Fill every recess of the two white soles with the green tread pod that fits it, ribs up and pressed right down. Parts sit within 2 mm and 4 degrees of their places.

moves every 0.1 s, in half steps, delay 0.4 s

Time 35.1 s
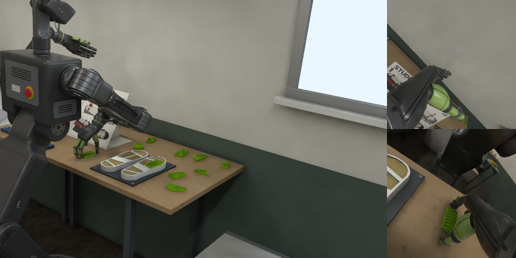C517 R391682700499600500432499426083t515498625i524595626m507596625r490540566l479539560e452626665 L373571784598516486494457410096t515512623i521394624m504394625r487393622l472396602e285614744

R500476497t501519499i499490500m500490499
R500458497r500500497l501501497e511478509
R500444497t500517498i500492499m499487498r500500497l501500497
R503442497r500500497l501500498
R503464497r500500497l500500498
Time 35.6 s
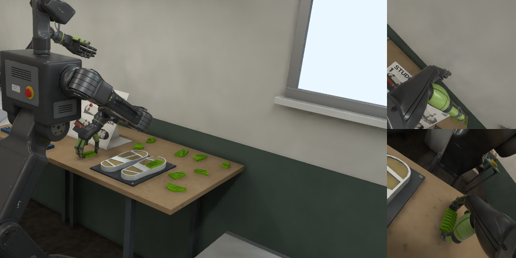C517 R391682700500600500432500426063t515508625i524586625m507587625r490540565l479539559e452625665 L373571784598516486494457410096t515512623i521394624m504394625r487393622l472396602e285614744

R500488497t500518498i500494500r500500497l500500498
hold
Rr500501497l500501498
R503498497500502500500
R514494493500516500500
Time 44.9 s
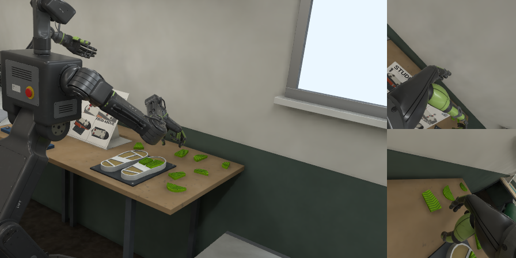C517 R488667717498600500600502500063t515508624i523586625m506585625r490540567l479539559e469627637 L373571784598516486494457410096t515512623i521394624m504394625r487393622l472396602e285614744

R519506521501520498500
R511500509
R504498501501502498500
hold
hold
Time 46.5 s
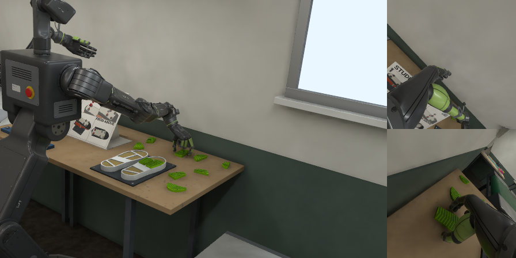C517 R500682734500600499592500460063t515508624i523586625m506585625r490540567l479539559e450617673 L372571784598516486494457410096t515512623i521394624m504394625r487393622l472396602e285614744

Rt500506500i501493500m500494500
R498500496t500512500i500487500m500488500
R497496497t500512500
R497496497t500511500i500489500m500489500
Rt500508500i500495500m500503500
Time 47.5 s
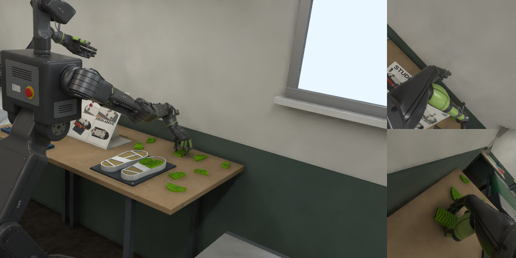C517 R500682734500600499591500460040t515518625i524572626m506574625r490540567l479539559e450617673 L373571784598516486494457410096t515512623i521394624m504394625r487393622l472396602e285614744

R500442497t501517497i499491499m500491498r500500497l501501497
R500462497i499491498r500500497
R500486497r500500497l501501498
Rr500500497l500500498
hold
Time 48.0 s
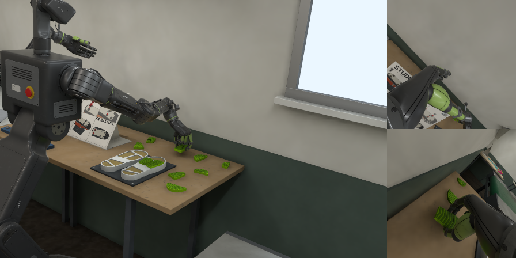C517 R499674734500600500592500460038t515520624i523572625m506573625r490540563l479539556e453617670 L373570784598516486494457410096t515512623i521394624m504394625r487393622l472396602e285614744

Rr500501498l500500498
hold
R499498494
Rm499492498r499501499l500501499
hold
hold
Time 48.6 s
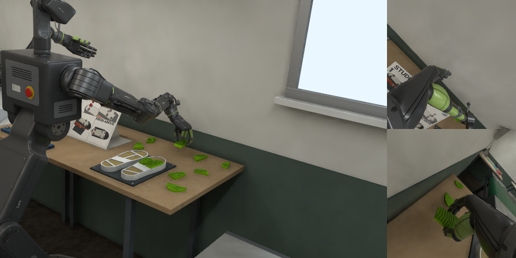C517 R500669734500600499592500460037t515519624i523571625m507573625r490541558l479540552e455616670 L373571784598516486494457410096t515512623i521394624m504394625r487393622l472396602e285614744

R490494490502484501500r500501499l500501500
R477490481502466501500e536532441
R465488473501450498500e544534425
R456486469501440498500
R447484464500430500500
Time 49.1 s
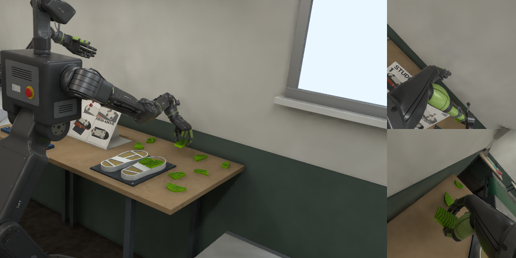C517 R499669733500600500592500461037t515519624i523571625m506573625r490542557l478541551e455616669 L372571784598516486494457410096t515512623i521394624m504394625r487393622l472396602e285614744

R438484462500420500500
R435486462500416500500
R437488461500414500500e540486408
R437490461500414500500
R437494461499414502500
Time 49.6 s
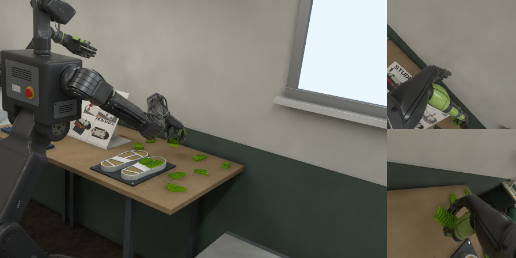C517 R487666726501600500599499516037t515519624i523571625m506573625r490542556l478542551e466625647 L373570784598516485494457410096t515512623i521394624m504394625r487393622l472396602e285614744

R435496462500414503500
R437496463502414501500
R435500462502414501500
R438504462502416501500
R438506462500414500500
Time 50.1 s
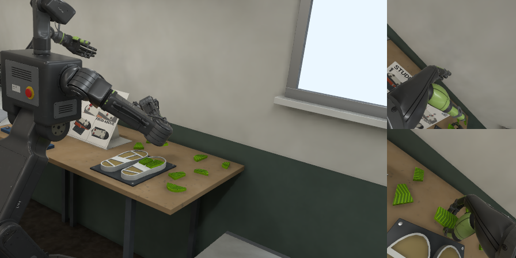C517 R469664715501600499556500583037t515519624i523571625m506573625r490542556l478542551e475622623 L373570784598516485494457410096t515512623i521394624m504394625r487393622l472396602e285614744

R437508463501414498500
R436510465502414501500
R438512465502416501500
R446510468502426501500
R455508476500440500500
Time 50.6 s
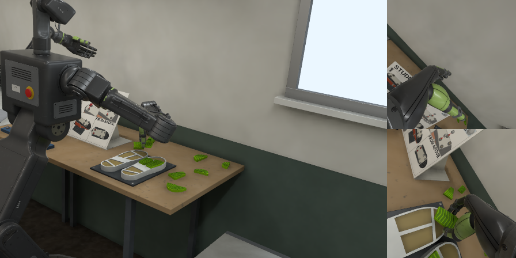C517 R451666704501600499477501597037t515519624i523571625m506573625r490542556l478542551e479614609 L373570784598516486494457410096t515512623i521394624m504394625r487393622l472396602e285614744

R467506483500458500500
R479504488500474500500
R491502492500488500500
R497498497499496502500
hold
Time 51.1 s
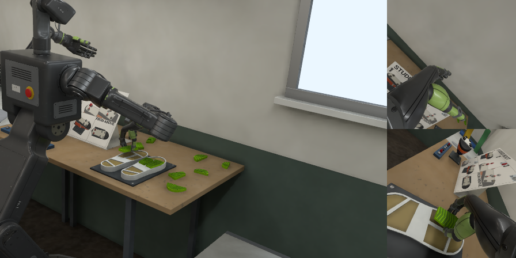C517 R436669696501600500421500561037t515519624i523571625m506573625r490542556l478542551e479614612 L373570784598516486494457410096t515512623i521394624m504394625r487393622l472396602e285614744

hold
hold
hold
hold
hold
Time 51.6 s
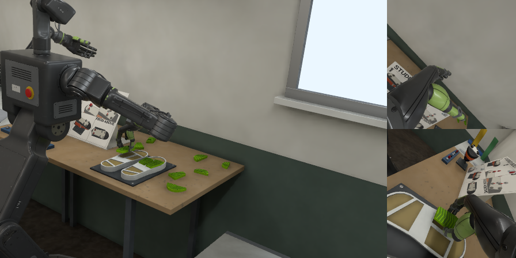C517 R434670695500600500416500555037t515519624i523571625m506573625r490542556l478542551e479614614 L373570784598516486494457410096t515512623i521394624m504394625r487393622l472396602e285614744

R500500500t500517496r500501499
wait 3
R505502497500498500500
R509510495500496500500
R507516498e499500504
R502520501e498502509
R499514504500500500500
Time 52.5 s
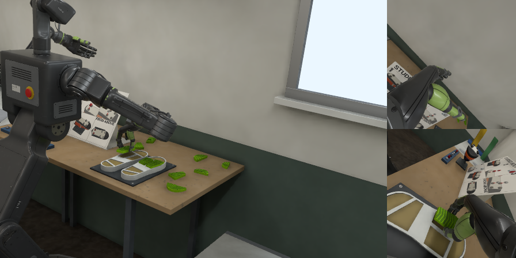C517 R434670695500600500416500555037t514519624i523571625m506573625r490543556l478542551e479615614 L373570784598516486494457410096t515512623i521394624m504394625r487393622l472396602e285614744

R497510503
R499506502
hold
R500502500
hold
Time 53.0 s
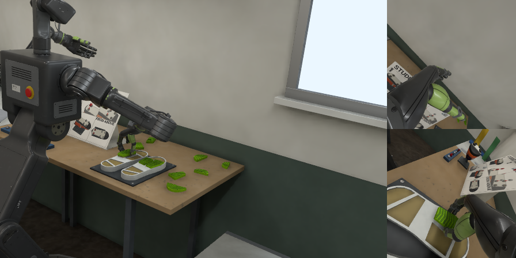C517 R435674696500600500415500553037t514519624i523571625m506573625r490543556l478542551e479615615 L373571784598516486494457410096t515512623i521394624m504394625r487393622l472396602e285614744

hold
Rt500509499i500496499m500496499
R500500497t499500500i500499500m500499500
R500498497t500498500i500502500m500502500
R500494497t500496500i500504500m500504500
R500482497t500495500i500509500m500507500r500499502l500499501
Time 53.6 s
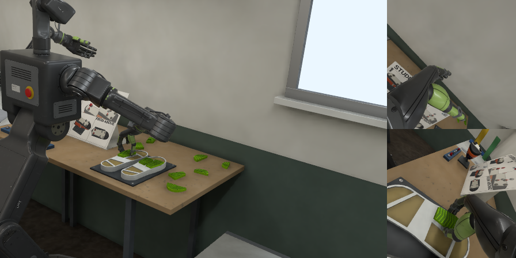C517 R435675696500600500415500553038t515519624i523571625m506572625r490543556l478542551e478616616 L373570784598516486494457410096t515512623i521394624m504394625r487393622l472396602e285614744

R498470499m500506500r500496503l500500503
R500476497t500499500i500504500m500503500r500499505l500499503
Ri500501500r500499503l501498506
Rt501501500r500501505
Rl500500503
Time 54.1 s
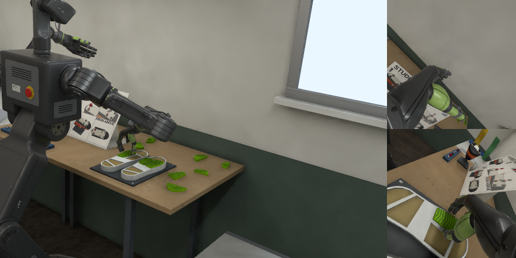C517 R435673696500600500415500553049t514514624i524578625m506578625r490542557l478541552e479615615 L373570784598516486494457410096t515512623i521394624m504394625r487393622l472396602e285614744

Rt501507500i500494500m500494500r500499505l500500502
Rt500512500i500488500m500488500r500499503
R501498498t500512500i500488500m500488500
R503498497t500510500i500488500m500488500
R504500495t500509500i500492500m500490500
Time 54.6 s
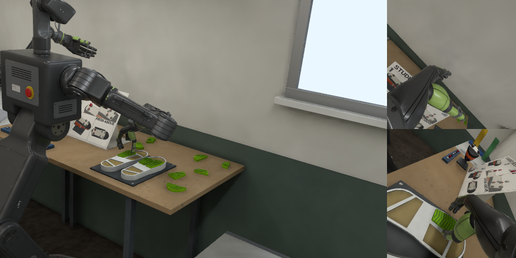C517 R435671696500600499415500553051t515514624i524580625m506580625r490541564l478540558e479614615 L373570784598516486494457410096t515512623i521394624m504394625r487393622l472396602e285614744

Rt500508500i500494500m500495500
R503500497t500503500i500496500m500496500
R503502497t500503500
R501506498t500504499i500497499m500497499
R501510498t500502500i500499500m500499500
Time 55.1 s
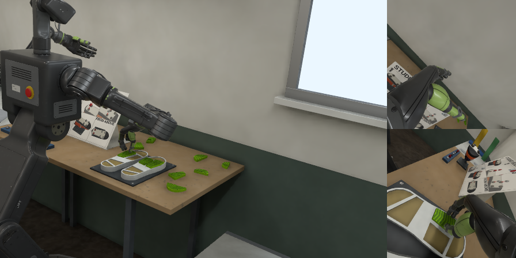C517 R436671696500600499415500553017t515530624i524563626m506562625r490540566l478539559e479614615 L373570784598516486494457410096t515512623i521394624m504394625r487393622l472396602e285614744

R498512499
R498510499
R500512497i500501500m500501500
hold
Rt499499500
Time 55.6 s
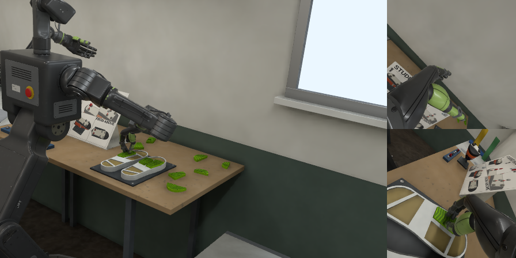C517 R436673696500600500415500553009t515535624i524559625m506559625r490540566l478539559e479615615 L373570784598516486494457410096t515512623i521394624m504394625r487393622l472396602e285614744

Ri500501500
hold
R501508496t499492501i500508500m500506500
R511494493500508500500t498477500i500518500m500518500
R526478490500522500500t499471500i501526499m500518500
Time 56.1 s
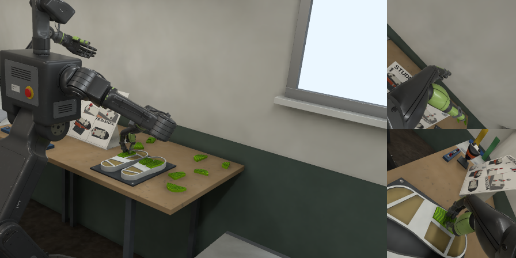C517 R436673696500600500415500553009t516535624i524559625m506560625r490540566l478539559e479615615 L373570784598516486494457410096t515512623i521394624m504394625r487393622l472396602e285614744

R554470488503542500500t500481500i500517500m500514500
R581472481502560501500t501496500i500505500
R602476478502572501500t500503500m500502500
R610480477500576500500t500504500
R614486478500572500500
R616488479500566500500i500499500
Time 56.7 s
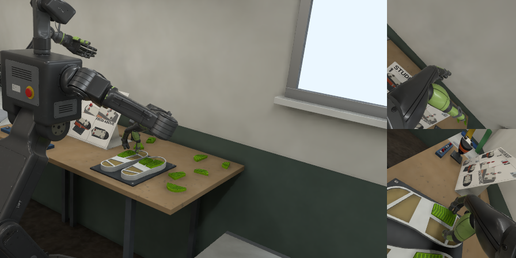C517 R443670695500600500426500567055t515510624i524582625m506578625r490540566l478539559e480611609 L373571784598516486494457410096t515512623i521394624m504394625r487393622l472396602e285614744

R616494479500560500500
R616498479501556498500
R617502478501550498500
R617506478500542500500
R616512476500534500500
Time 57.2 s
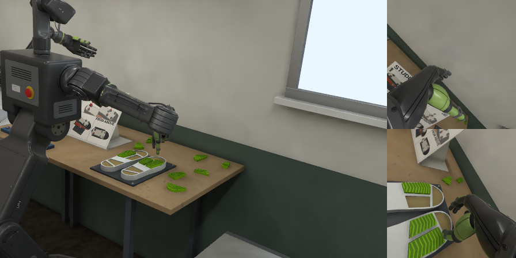C517 R473665689499600500485500599052t515513624i524581625m506580625r490540566l478539559e480600592 L373570784598516486494457410096t515512623i521394624m504394625r487393622l472396602e285614744

R612514478501528498500e504504514
R595514483501520498500
R574512486498512499500
R550508490498508499500
R529502493
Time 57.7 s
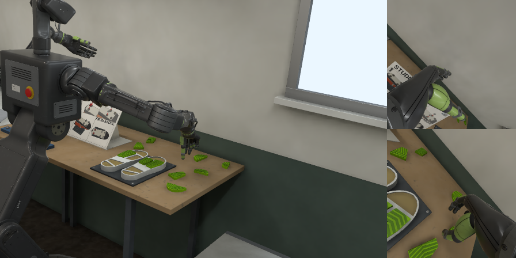C517 R506667682499600500530500596052t515513624i524580625m506580625r490540566l478539559e479599589 L373570784598516486494457410096t515512623i521394624m504394625r487393622l472396602e285614744

R511500496501502498500
R501498498
hold
hold
hold
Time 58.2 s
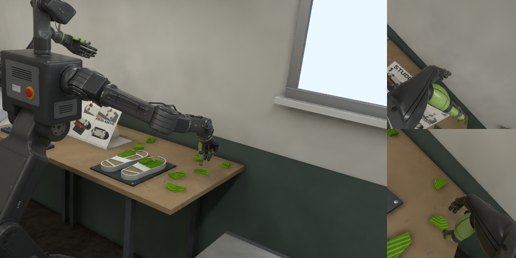C517 R525670679499600500541500591052t515513624i524580625m506580625r490540566l478539559e480601594 L373570784598516486494457410096t515512623i521394624m504394625r487393622l472396602e285614744

hold
R497496500
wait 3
R488518498500502500500
R483540496498504499500
R487548497498504499500
R496542499
